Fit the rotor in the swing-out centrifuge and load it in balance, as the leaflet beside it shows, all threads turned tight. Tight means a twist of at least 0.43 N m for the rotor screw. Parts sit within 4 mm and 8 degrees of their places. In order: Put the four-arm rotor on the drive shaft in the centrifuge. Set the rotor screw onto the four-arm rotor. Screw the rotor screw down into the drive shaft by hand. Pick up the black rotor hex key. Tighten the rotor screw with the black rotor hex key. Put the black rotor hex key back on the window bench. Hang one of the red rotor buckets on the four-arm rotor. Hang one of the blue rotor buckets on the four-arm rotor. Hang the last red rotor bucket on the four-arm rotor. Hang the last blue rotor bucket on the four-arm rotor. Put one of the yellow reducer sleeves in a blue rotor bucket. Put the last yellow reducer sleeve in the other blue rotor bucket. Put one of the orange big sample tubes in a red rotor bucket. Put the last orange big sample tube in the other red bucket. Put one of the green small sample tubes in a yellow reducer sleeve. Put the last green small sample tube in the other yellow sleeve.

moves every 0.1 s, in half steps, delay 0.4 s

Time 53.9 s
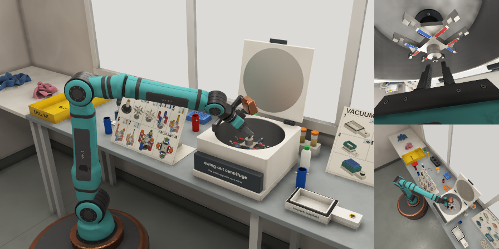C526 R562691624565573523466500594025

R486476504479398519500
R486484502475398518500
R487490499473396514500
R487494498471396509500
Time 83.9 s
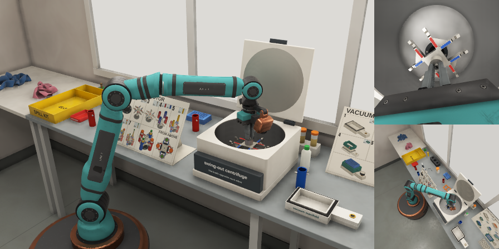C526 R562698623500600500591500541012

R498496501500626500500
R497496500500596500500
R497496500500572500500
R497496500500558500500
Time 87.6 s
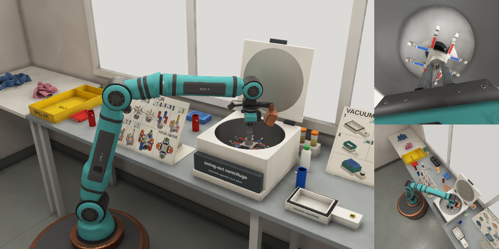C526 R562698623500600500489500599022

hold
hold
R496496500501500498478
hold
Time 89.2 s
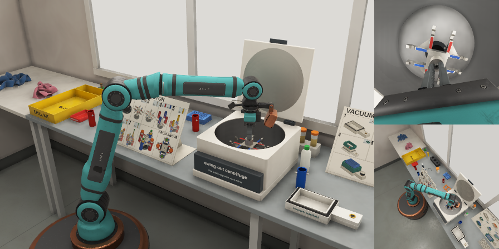C526 R562698623501600500539499592012

R497496501499654502500
R498496499500490500500
R498498500
hold
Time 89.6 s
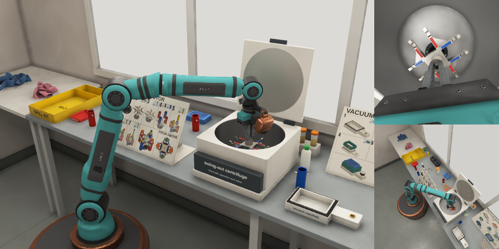C526 R562698623500600500590500543012

hold
hold
R497498501501492498513
hold
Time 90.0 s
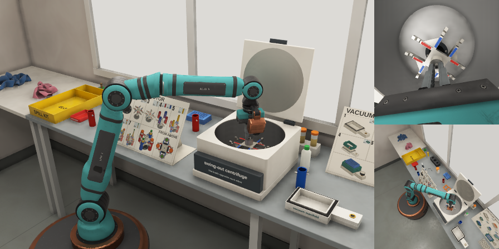C526 R562698623500600500598500522011

hold
hold
hold
hold
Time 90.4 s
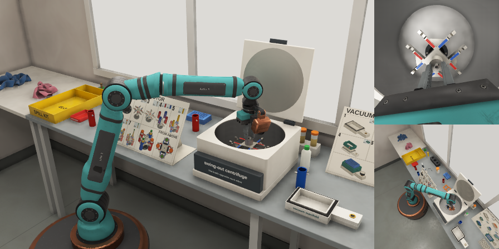C526 R562698623500600500593500537024

R496474500500500500506
R495450502
R487426512
R474414526
R453418552
R434430579500496500500
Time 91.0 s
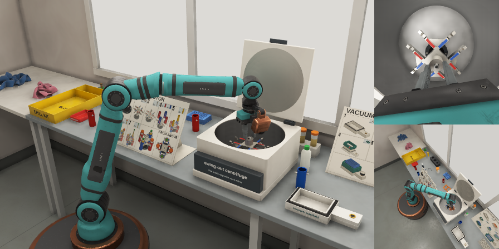C526 R562696623500600500593499537030

R416450608500486500500
R405472630500476500500
R399490646499466502500
R398504653499460502500
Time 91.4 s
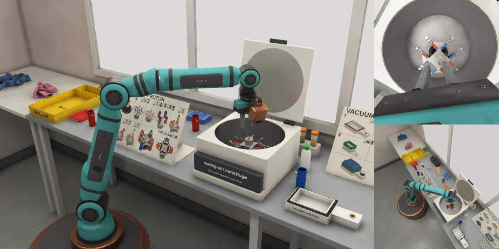C526 R558685628501600500593499537030

R400516658500458500500
R401524658502456501500
R403530659502456501500
R406532660502456501500
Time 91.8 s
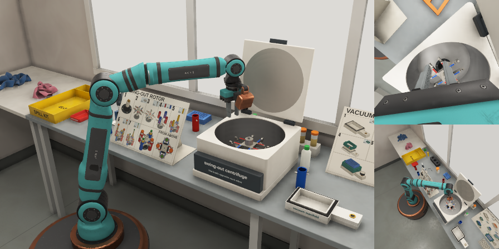C526 R544680648500600500587500549030

R408536661502454501500
R412540663503454500500
R413542660503456500500
R417542659502456499500
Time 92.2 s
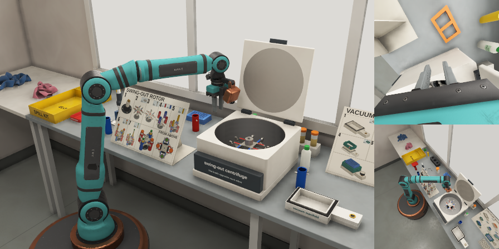C526 R529684672500600499574500568030

R425540644500460500500
R438536626501464502500
R452528599501474502500
R465522575503482501500
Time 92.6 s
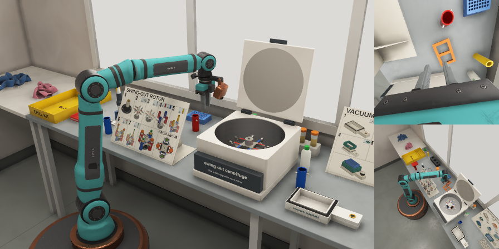C526 R514691700500600499553500585030

R476514545
hold
R495502509
R499500503500498500500
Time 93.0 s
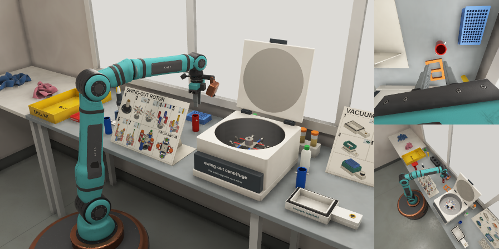C526 R507696716500600499539501592030

hold
hold
B499501500
B495507500
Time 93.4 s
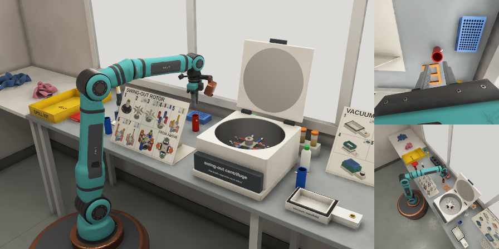C526 R504698720500600500537500593030

B487519500
B478532500
R492494501 B471542500
B469546500
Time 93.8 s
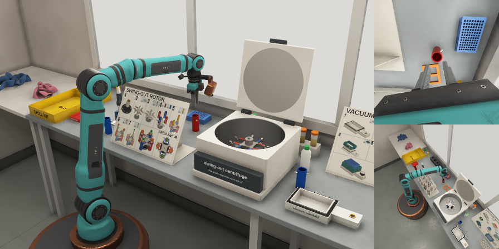C526 R504698720500600500536501593030

B470543500
B475536501
B483525501
B492512500
